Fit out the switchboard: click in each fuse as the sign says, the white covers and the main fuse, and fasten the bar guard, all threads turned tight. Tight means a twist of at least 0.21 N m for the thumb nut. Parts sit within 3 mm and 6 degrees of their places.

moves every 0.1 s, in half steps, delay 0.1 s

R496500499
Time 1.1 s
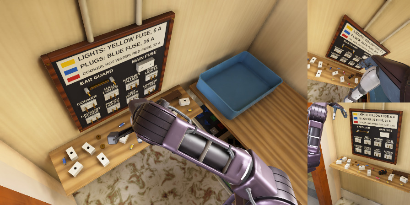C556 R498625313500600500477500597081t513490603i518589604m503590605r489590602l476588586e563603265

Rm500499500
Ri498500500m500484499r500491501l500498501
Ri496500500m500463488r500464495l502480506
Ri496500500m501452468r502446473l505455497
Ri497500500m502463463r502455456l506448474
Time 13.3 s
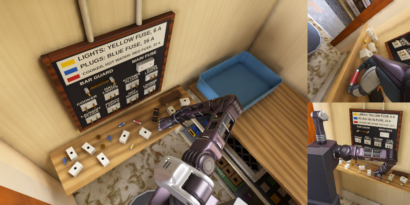C556 R537774383490597524408500462032t513507605i513566605m505536563r492534555l482533550e597679365

Rt502532494i503472492m500500497r500500497l500500498
Rt503544487i505463484l501500498
Rt503541487i505463483m500500497l501500498
Rt504543485i506460481m500500497r500500498l501501498
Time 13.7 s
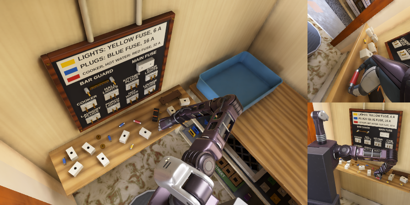C556 R537774383490597524408500462028t513509605i513563605m505536560r492534553l482533548e597679365

Rr500500498
Rm500500497r500500498l500500498
R498494498
R496484497502500500500t504540486m500500497r500500498l500500498
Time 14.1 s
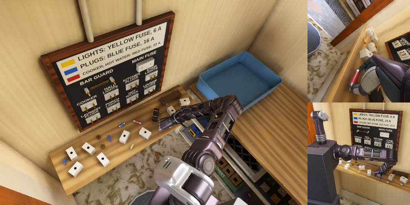C556 R537774383490597524408500462027t513511605i512564605m505536557r492534551l482534546e597679365

R494476499504500501500
R482468500511500504500
R465464501519498508500t503540486m500501498r500501498l500501498
R442466505531496516500
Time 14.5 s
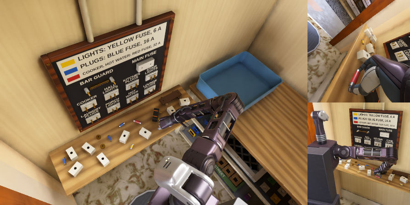C556 R536769384489596527407500462027t513511605i512564605m505536554r492534549l482534545e597675365

R425474508543494521500
R418476513552492526500
R419476517556492527500
R422468522556490527500t502540486r500501499
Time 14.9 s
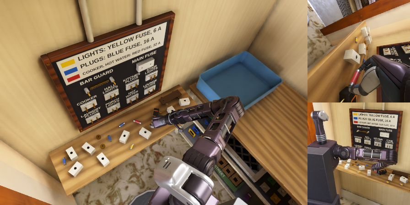C556 R522763386475582551409499458028t513511605i512564605m505538553r492534548l482535543e600681363

R432460523556488527500
R444452524555488529500
R455448524555488531500
R463444521555490531500
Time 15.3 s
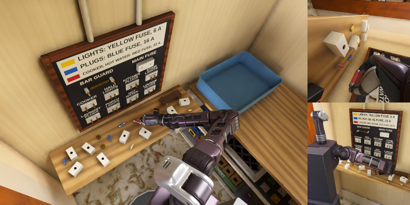C556 R507754392457550575413499451028t512511605i512565605m505538553r492535547l482535543e602699356

R470444521553492531500
R476450520546492527500
R480462520535494521500
R482478517518498514500
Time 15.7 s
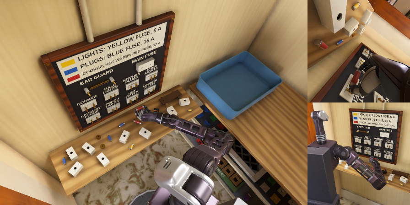C556 R501742397445510583417501445027t512511605i512565605m505538553r492535547l482535543e599726338

R487492514507500505500
R493498507
hold
hold
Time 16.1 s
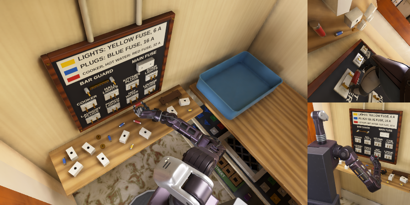C556 R498739400444500583417501444027t512511605i512565605m505538553r492535547l482535543e593733335

hold
hold
R493500503
R490500508
R485500513
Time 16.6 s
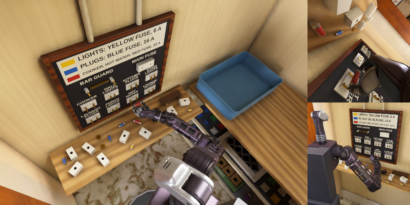C556 R498739400444500583417501444027t512511605i512565605m505538553r492535547l482535543e593733335

R483500515500502500500
R485500515
R487500514
R489500512
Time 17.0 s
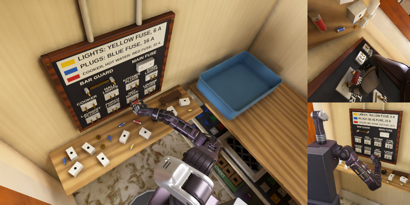C556 R495739404445499583417501445027t512511605i512565605m505538553r492535547l482535543e590733338

R490498510
R489498514
R488498518
R488498518
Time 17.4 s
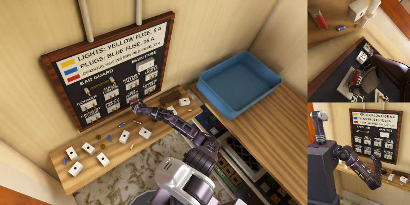C556 R494739405444500583417501444028t512511605i512564605m505538553r492535547l482535543e588733340

R489498514
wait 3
R491498513
hold
hold
R494498509t501522496i503477494
R497498506t500501500i500499500
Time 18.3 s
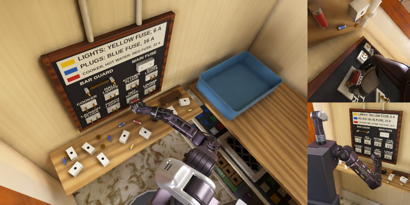C556 R493739406444500583417501444028t512510604i512564605m505538553r492535547l482535543e587733340

R498498502t500498500i500502500
R500498498t500496500i500504500
R506498489t500491499i500510500m500499502r500500501l500500501
R512500480498500500500t501491499i501513500m500500505r500499505l501498502
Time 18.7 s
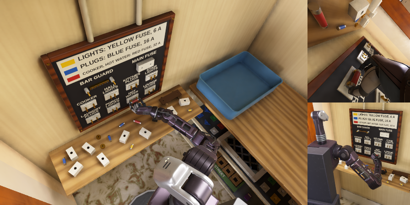C556 R493739406445500583417501445032t511507604i512567605m505538553r492535547l482535543e588733340

R522502472494498499500t501496500i501508500m500500505r500499504l500498504
R530508471487496495500t501500500i501502500m500500505l500499503
R536516481477494491500t500503500m500500505r500500502l500500502
R540524492466492487500t500502500l500501503
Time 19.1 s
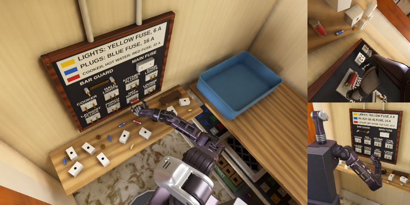C556 R498740401444504582417499444044t512500604i513577605m505537558r492534551l482533546e594730338

R544530504456492483500m500500503
R549534512449492480500r500500502
R554536515445492477500l500500501
R559534511444494475500
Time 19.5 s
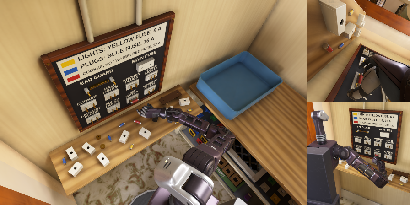C556 R507747401441534573420491440042t512502604i513576605m505537562r492534553l482534549e602716345

R563532510447496471500r500499502l501499501
R569532509447498469500
R576528507449500468500
R583526502450500464500
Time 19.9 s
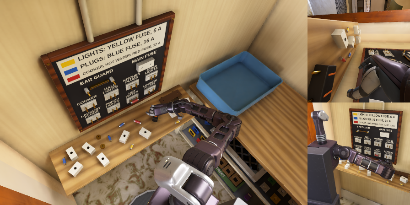C556 R521755403449569551420483443042t512502604i513576605m505537562r492533555l482533550e604700354

R589522495453502460500
R595518492455504457500
R598514489458504455500
R598512487460504455500e488480510
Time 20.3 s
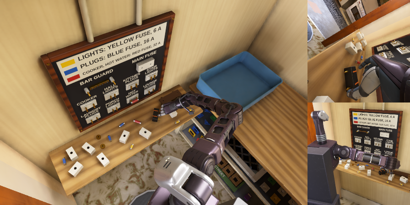C556 R540761402472593523415487450042t512502604i513576605m505537562r492533555l482533550e602685361

R580516487468502463500e501520494
R555520488479502471500e503540493
R528520491491500484500e504538491
R509516494497500493500e501528494
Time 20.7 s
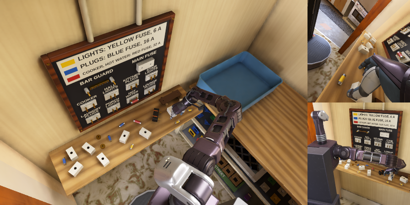C556 R557764399497600501411498454042t512502604i513576605m505537562r492533555l482533550e601686361

R499508496
R496502497
hold
hold
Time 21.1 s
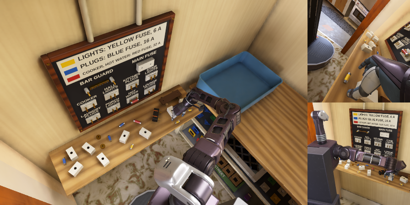C556 R559767399500600500411500454042t512502604i513576605m505537562r492533555l482533550e601689361

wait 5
R502504492500496500500t500506500i500494500
R504510489500490500500
R505518487500488500500i500494500
R505522487500488500500t500504500i500494500
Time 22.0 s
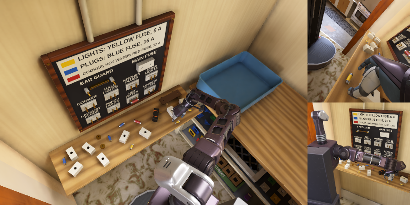C556 R559768397500600500413500450034t512507604i513571605m505537562r492533555l482533550e601690360

R502524490t500504500i500494500
R501520494i500495500
R498514498t501505500i500495500
R498508498i500495500
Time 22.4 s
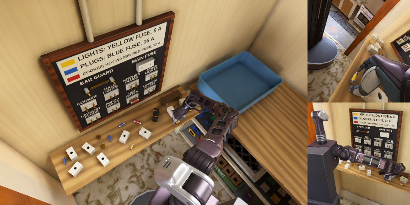C556 R560773396500600500416500446027t512511604i513565605m505537562r492533555l482533550e600695359

Rt500504500
Rt500504500i500496500
Rt500504500i500496500
Rt500504500i500496500
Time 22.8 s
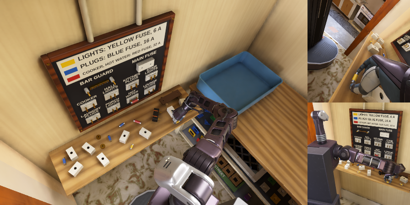C556 R560774396500600500416500447020t513516604i513560605m505537562r492533555l482533550e600696359

Rt500504500i500496500
Rt501513498i502487497m500500499r500501499l500500499
Rt502528491i504473489m500500497r500500498l500500498
Rt504538483i506464480r500500497
Ri505465481m500500497l501500498
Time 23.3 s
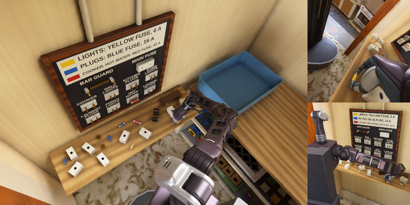C556 R560774396500600500416500447016t513518604i514557605m505537561r492534554l482533549e600696359

Rt506538482i504464480m500500497r500500498l501500498
Rr500500498
Rm500500497r500500498l500500498
hold
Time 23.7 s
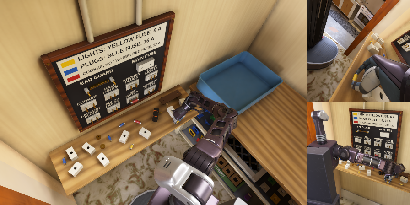C556 R560774396500600500415500447015t511520604i514557605m505537558r492533552l483533547e600696359

R498502498500498500500t506534484i506467482m500500498r499500498l500500498
R498490500t507535483i505469483m500500498r499500498
R491470504503498505500
R480448508510496512500t509536482i505471484m500500498r500501498l500501499
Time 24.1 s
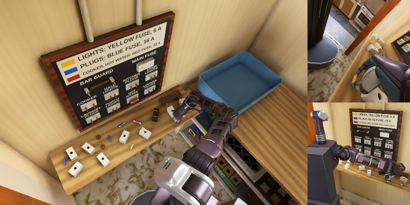C556 R560772396500600500416500446011t509521604i514552604m505537555r492533549l483533545e600695359

R465436514516492521500
R447434520523488529500e508468500
R436434524530488534500t510537482m500501499r500501499l500501499e517508487
R436432526535490539500
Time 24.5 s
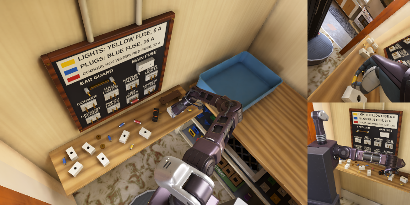C556 R552760400486598510419495441011t509521604i514552604m505537553r492534548l482534544e601685361

R436426526539492540500
R438422525543496539500
R441418521545500539500t510538481r500501500
R450416517546504537500
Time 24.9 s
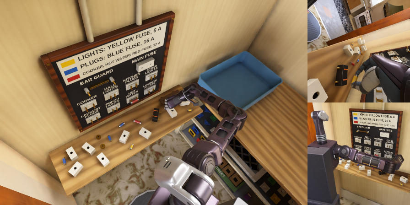C556 R538745406459585534425491434011t510521604i514552604m505538553r492535547l482535543e606691355

R457414514548508536500
R463412511548512534500
R469410510551514532500
R475410511551514530500
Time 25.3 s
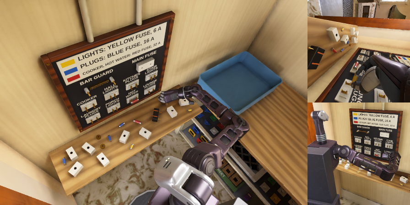C556 R529727411444556561424494436011t510521604i514552604m505538553r492535547l482535543e610700348

R479418512546514527500
R481438515535512519500
R483460515524508513500
R487482514
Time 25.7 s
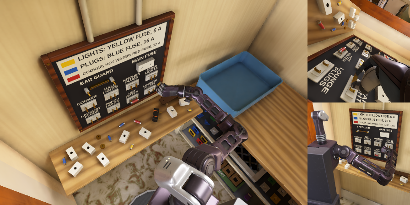C556 R525709414444523579418499442011t510521604i514552604m505538553r492535547l482535543e610706344

R490496508
hold
R498502500500500500500
Rt510538480i505472485r499501499
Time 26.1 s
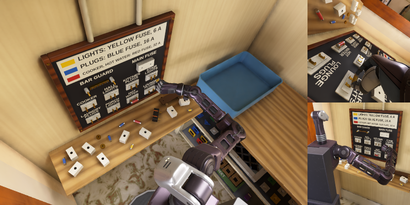C556 R523707417444517581417500444011t510521604i514552604m505538553r492535547l482535543e609707345

R498500498
hold
hold
R494500501
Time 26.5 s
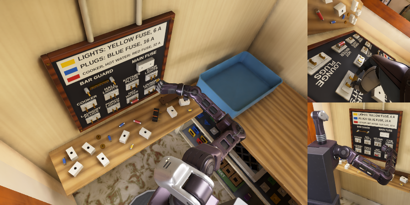C556 R523707417444517581417500444012t513521604i513552604m505538552r491536547l482535543e609707345

R489502506498498502500
R484502511497498504500
R483502513497498504500
R485502513
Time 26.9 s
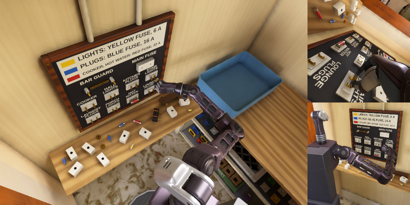C556 R521707418443518581418498443012t514520604i513552604m505538552r491536547l482535543e607707347

R488500512500498502500
R490500510t505539480
R490500510
R490500510t502537482i506470483
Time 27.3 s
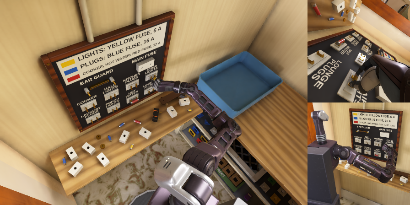C556 R519708421442517580419496442012t515521604i513552604m505538552r491536547l482535543e605707350

R490500510
R489500512
R489500514
hold
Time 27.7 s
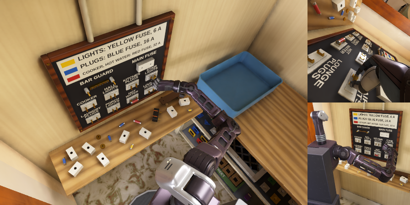C556 R519708422442517580419496442012t515520604i514552604m505538552r491536547l482535543e604707351

hold
hold
hold
hold
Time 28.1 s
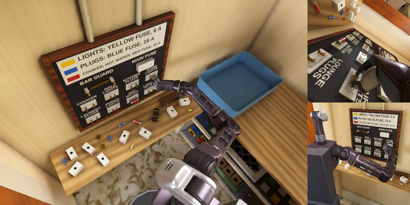C556 R519708422443518580418496442012t515520604i514551604m505538552r491536547l482535543e603707351

R485498513
R483498515
R482498517
R482500519
hold
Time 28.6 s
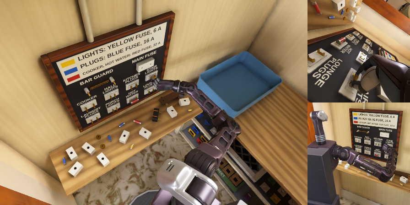C556 R519707422443517580418496443012t516520604i514551603m505538552r491536547l482535543e603707352

hold
hold
hold
Rt499533483i503484490
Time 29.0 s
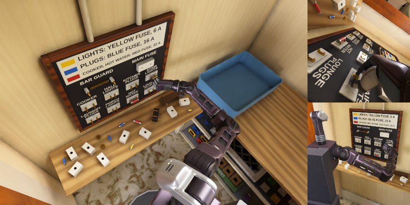C556 R519708423444518581418496443000t519527602i516537598m505538552r491536547l482535543e603707352

Rt499529485i503487492
Ri503486491
hold
Ri503486490
